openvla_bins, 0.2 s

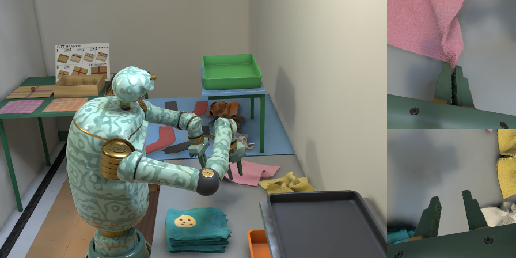R 168 181 1820, 23 88 42, 92 -34 20, 33. L 48 162 2018, 25 89 38, -42 46 -78, 4. Base. Camera 1027, -5 -92 -40

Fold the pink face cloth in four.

139 129 142 125 104 115 69 128 128 128 128 128 128 4 128 128 128
